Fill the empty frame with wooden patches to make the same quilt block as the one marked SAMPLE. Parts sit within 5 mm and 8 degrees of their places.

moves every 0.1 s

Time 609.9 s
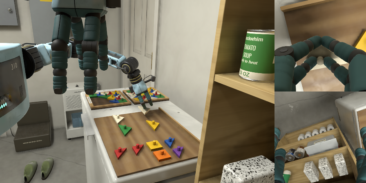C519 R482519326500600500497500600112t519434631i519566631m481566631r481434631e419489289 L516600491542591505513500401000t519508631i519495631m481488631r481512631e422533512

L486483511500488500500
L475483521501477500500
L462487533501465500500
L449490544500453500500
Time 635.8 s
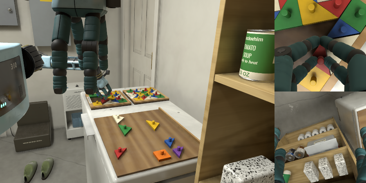C519 R482519327500600500497500600112t519434631i519566631m481566631r481434631e419489290 L457605533525591534582500442000t519506631i519493631m481489632r481513632e367553511

L500508498
L501506496
L501504496
L500503496
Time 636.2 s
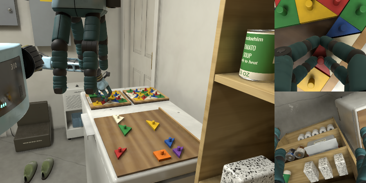C519 R482519327500600500497500600112t519434631i519566631m481566631r481434631e419489290 L458607532525591534582500442000t519506631i519493631m481489632r481513632e368553511

hold
hold
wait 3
Lt500501500i500500499m500504498r500496498
Lt500508500i500493500m500497499r500502499
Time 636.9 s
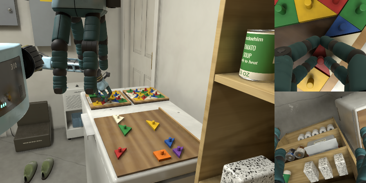C519 R482519327500600500497500600112t519434631i519566631m481566631r481434631e419489290 L458608532525591534581500442000t519507631i519492630m481489632r481513632e368553511

L499497500t500513500i500488500m500492499r500506499
L499492500i500489501m500492500r500506500
L499486499r500505500
L501479495500502500500m500497500
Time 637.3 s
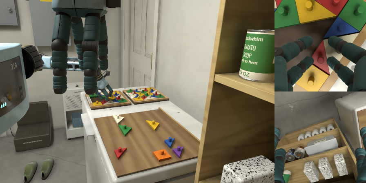C519 R482519327500600500497500600112t519434631i519566631m481566631r481434631e419489290 L458606532525591534582500442020t519519631i519482631m481481631r481518631e368553511

L504474488500505500500
L510473474500512500500e507498503
L517474458500520500500e511497505
L525479439500529500500e520496507
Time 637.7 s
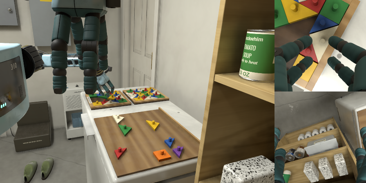C519 R482519327500600500497500600112t519434631i519566631m481566631r481434631e419489290 L462597523529591530572500431022t519519631i519481631m481480631r481520631e369552512

L530484425500536500500e528490510
L533490416500540500500e536485512
L534495411500542500500e546482512
L534498410500543500500
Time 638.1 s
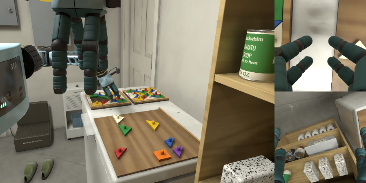C519 R482519326500600500497500600112t519434631i519566631m481566631r481434631e419489290 L473594501538591518542501409022t519519631i519481631m481480631r481520631e380548516

L533500409499543500500
L532503409499543500500
L531507410498542500500
L528511418498539500500
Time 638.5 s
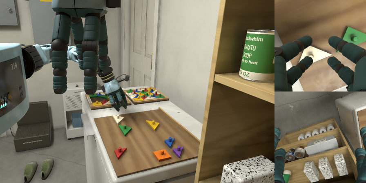C519 R482519327500600500497500600112t519434631i519566631m481566631r481434631e419489290 L485594472542591500496501400022t519519631i519481631m481480631r481520631e401539518

L524513430498533499500
L517513447499525499500e547485484
L511512464499518499500e532488487
L506508479e519493492
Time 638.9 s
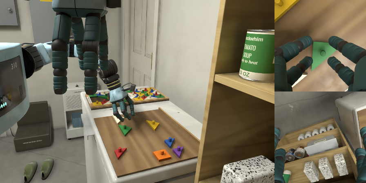C519 R482519326500600500497500600112t519434631i519566631m481566631r481434631e419489289 L493599453539591486466501406022t519519631i519481631m481480631r481520631e418533514

hold
hold
L499501499
hold
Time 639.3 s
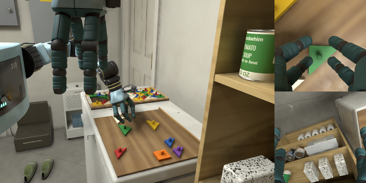C519 R482519326500600500497500600112t519434631i519566631m481566631r481434631e419489289 L494600450539591484462500408022t519519631i519481631m481480631r481520631e420532513

hold
L499508501
L499516502
L499522502
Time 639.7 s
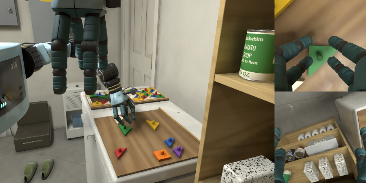C519 R482519326500600500497500600112t519434631i519566631m481566631r481434631e419489289 L493602451539591484462500408022t519519631i519481631m481480631r481520631e421533513

L499521501
L499515500
hold
L499503500
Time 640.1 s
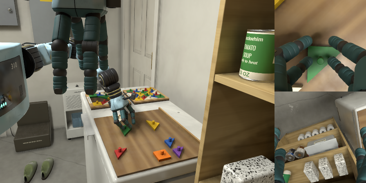C519 R482519326500600500497500600112t519434631i519566631m481566631r481434631e419489289 L494608451539591484462500408022t519519631i519481631m481480631r481520631e422534513

Lt500496500i500505500m500506500r500495500
hold
Lt500496500i500505500r500495500
Lt500496500i500505500m500506500r500495500
